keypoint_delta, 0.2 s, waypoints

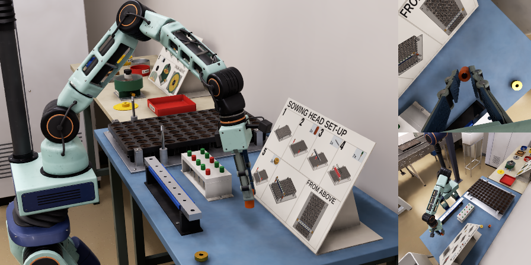R 101 650 1380, 19 98 -5, -21 -1 -98, 22. Base. Camera 1656, -1 34 94, 100 4 0

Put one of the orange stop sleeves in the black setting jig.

R476487547493500478501500522 B500500500
